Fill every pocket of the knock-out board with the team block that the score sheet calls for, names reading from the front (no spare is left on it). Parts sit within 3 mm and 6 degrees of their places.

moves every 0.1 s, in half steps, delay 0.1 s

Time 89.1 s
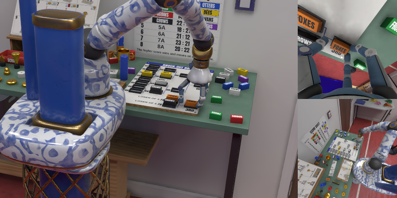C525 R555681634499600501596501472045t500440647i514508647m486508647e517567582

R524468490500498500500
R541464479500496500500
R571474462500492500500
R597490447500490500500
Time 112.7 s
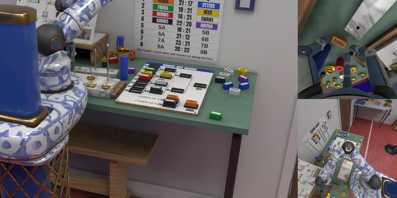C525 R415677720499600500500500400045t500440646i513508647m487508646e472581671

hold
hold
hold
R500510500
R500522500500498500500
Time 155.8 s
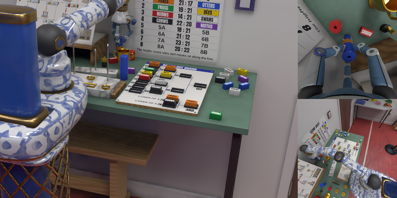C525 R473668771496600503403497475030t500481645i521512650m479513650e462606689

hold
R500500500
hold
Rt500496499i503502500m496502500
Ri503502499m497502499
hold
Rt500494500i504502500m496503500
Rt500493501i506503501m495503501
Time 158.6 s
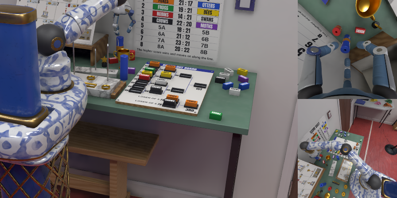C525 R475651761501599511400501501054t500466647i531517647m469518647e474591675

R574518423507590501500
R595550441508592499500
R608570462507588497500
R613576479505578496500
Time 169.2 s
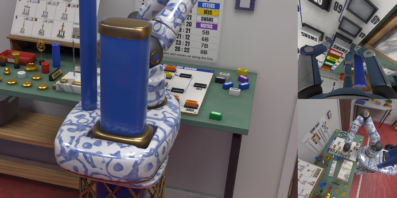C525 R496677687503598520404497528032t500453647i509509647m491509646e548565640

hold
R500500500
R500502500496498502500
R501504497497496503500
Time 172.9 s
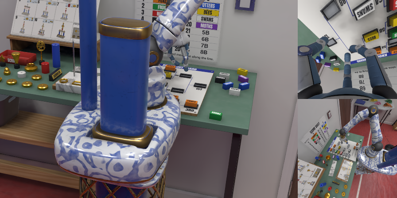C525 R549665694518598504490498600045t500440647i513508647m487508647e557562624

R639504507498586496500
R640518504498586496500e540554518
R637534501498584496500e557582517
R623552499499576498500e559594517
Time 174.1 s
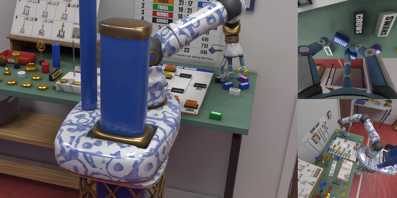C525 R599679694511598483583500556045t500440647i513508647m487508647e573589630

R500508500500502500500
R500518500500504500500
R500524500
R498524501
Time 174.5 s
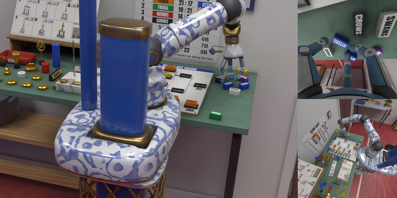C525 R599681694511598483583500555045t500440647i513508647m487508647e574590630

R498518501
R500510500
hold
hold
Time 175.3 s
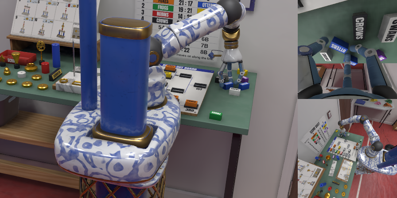C525 R599685694511598483584500555044t500440647i513508647m487508647e574592631

Rt500512500
Rt500511500i495497499m505497498
Rt500512499m504496498
Ri497496499
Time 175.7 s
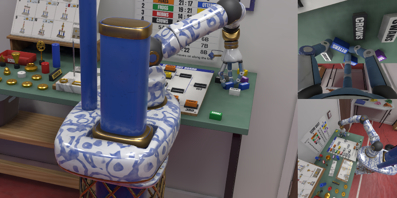C525 R599685694511598483584500555031t500452647i508507646m492507646e574592631

Ri499495498m502494498
Rt500509499m501494499
hold
Ri500495499
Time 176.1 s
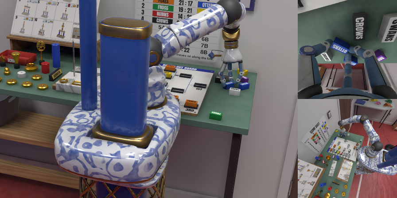C525 R599685694511598483584500555031t500452647i508507646m492507646e574592631

hold
hold
R493488505500494500500
R480472510500486500500
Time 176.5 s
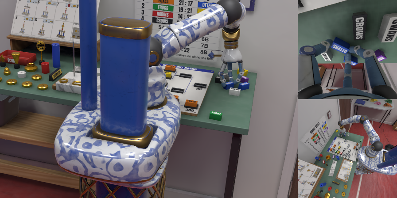C525 R599684694511598483583500556031t500452647i509507646m492507646e574592631

R451450523500466500500
R420432538500444500500
R393430549500426500500
R378440555500416500500
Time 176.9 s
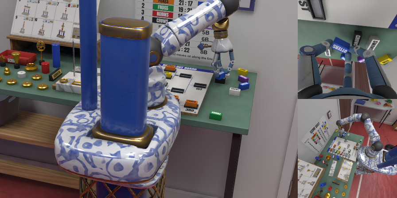C525 R583671702517598490555499583031t500452647i509507646m492507646e569582631

R373464553498412501500
R370486552498412501500
R371498549498412501500
R372500547501410502500
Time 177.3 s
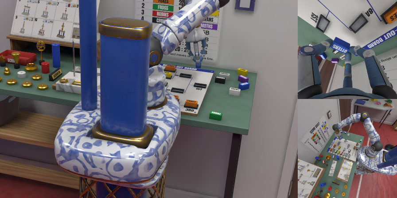C525 R555666713521598502492500600031t500452647i509507646m492507646e563579637

R373500544501410502500
R376500541501412502500
R375508539501412502500
R381520537500412500500
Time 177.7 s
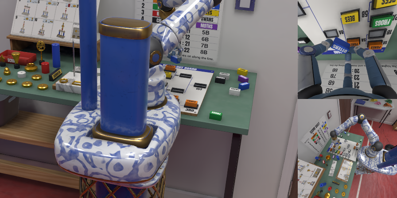C525 R527667722515598515431499573031t500452647i509507646m492507646e558581646

R395538533500422500500
R413552525501434502500
R444544517501456502500
R473526507501478502500
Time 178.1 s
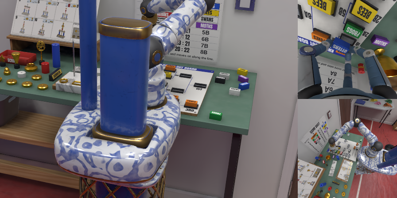C525 R509675728507598520406500534031t500452647i509507646m492507646e554588653

R490512502501492502500
hold
hold
hold
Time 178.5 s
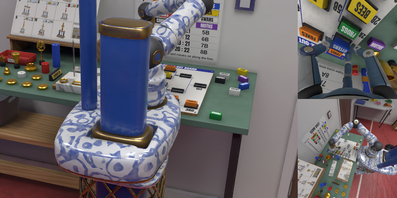C525 R507678728505598520404499528031t500452647i509507646m492507646e553591655

hold
hold
hold
R502498499
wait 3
R500500500
R500502500
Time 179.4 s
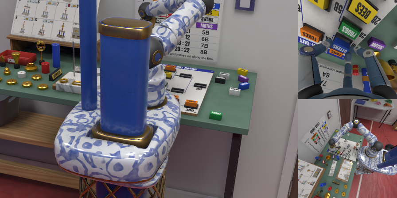C525 R507677728505598520404499528031t500452647i509507646m492507646e553591655

R500506500501500502500
R500508500
R500510500
R500512500
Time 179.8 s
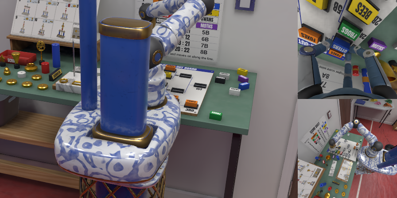C525 R507679728504598521404498528031t500452647i509507646m492507646e554592655

R500512500
R500510500
R500508500
hold
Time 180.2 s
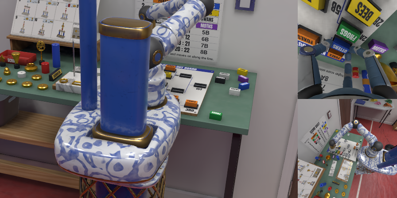C525 R507681728504598521404498528031t500452647i509507646m492507646e554593656

hold
Rt500490500i503502500m497502500
hold
Rt500490500
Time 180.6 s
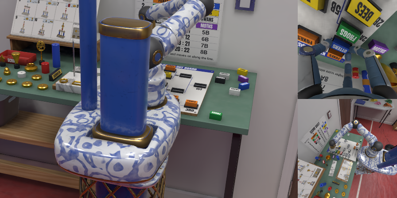C525 R507682728504598521404498528038t500445647i510508646m490508646e553593656

Rt500490499i503502500m497502500
Rt500495499i502500500m498500500
Rt500499499
Rt500502500i501499500m499499500
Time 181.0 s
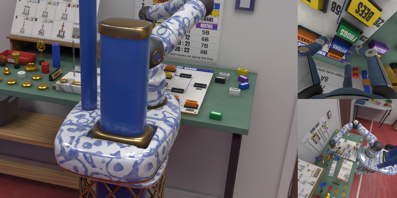C525 R507682728504598521404498528045t500439646i513509646m487509646e554593656

hold
Rt500501501m499499501
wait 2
R497490499
R496480500
R500468500
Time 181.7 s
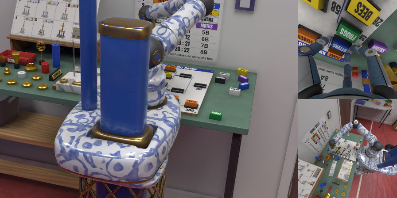C525 R507679728504598521404498528045t500440647i513508646m487508647e553592655

R511464500i500499501
R540474496498500501500
R572490491494500500500
R603498487492502501500
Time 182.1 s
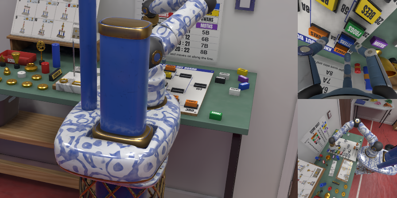C525 R515674727504598519404498528045t500440647i514508647m487508647e557590651

R623500488491502504500
R633500486491502504500
R636500484490502502500
R634500483490502502500
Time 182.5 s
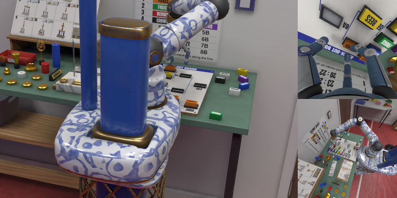C525 R543674725502599512405498530045t500440647i513508647m487508647e567593642

R635498485489502500500
R636500484489502500500
R634502483490500502500
R623510483492502501500e504518505
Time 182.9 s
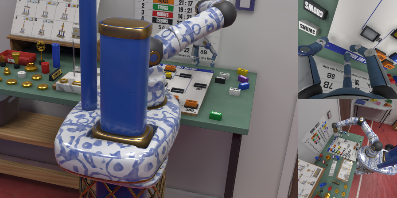C525 R569674722500600506405498531045t500440647i513508647m487508647e571597638

R603516487493502499500
R567516494495500498500
R537514495497500499500
R514508498
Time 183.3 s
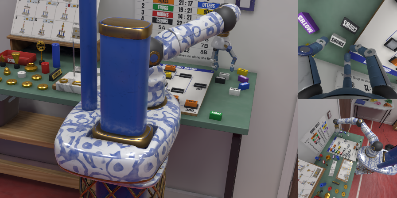C525 R588678719499600501405498531045t500440647i513508647m487508647e572602639

hold
hold
hold
hold
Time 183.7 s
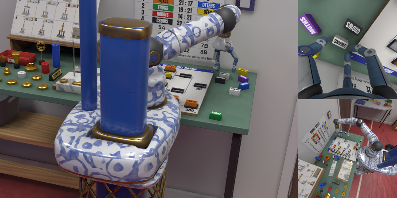C525 R589678719499600501405499531045t500440647i513508647m487508647e572603640

hold
R499498503
hold
R498500501
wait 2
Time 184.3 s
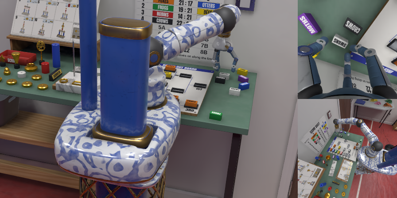C525 R589678719499600501405499531045t500440647i513508647m487508647e572603640

R500510500
R499520498
R500524500
R500522500
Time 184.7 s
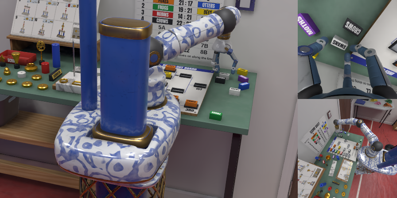C525 R588681719499600501405499531045t500440647i513508647m487508647e572604640

R500516500
R500512500
hold
hold
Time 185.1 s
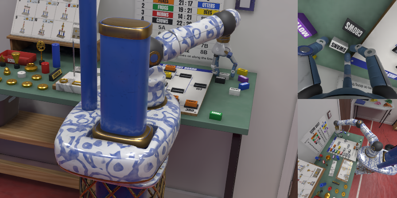C525 R588685719499600501405499531045t500440647i513508647m487508647e573606640

hold
Rt500512500i494497498m505497498
hold
Rt500512500m505497498
Rt500512499i495497498m505497498
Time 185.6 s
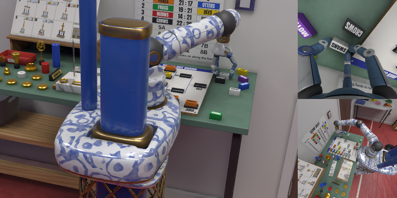C525 R589685719499600501405499531035t500448647i510506646m490506646e573606640

Rt500512499i495496497m504496498
Rt500513499m503496499
Rt500513498i498495498m501496499
hold
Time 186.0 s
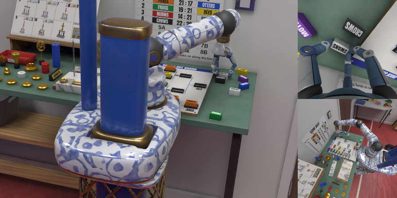C525 R589685719499600501405499531030t500452647i507508646m492507646e573606640

Rt500513498i499494499
Rt500513498m501495499
hold
hold
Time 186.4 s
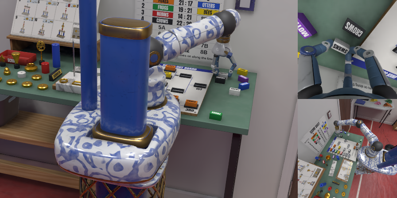C525 R589685719499600501405499531031t500453647i508508646m492508646e573606640

R496490495
R488478488
R472458470500498500500
R457442453
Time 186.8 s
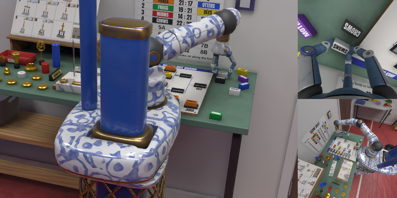C525 R587683718500600501405499531031t500453647i508508646m492508646e573604639

R439434432501496502500
R427440420499494503500
R423470413500494504500
R421502416500494504500
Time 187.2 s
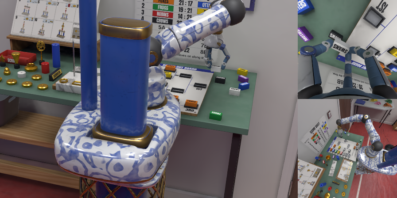C525 R575670705500600502404499529031t500453647i508508646m492508646e576589624

R432530426500494504500
R447544440
R467536462
R483520481499498503500
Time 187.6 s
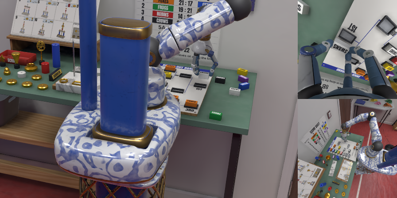C525 R561674689499600503403498525031t500453647i508508646m492508646e578583612

R492508492
hold
R500500500498500501500
hold
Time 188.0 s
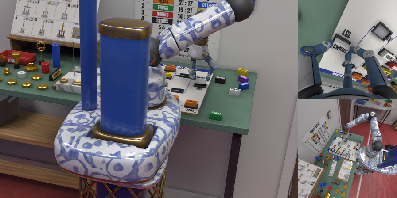C525 R559677686498600503403497524031t500453647i508508646m492508646e578584611

hold
R500500500
R500502500503500501500
R500504500
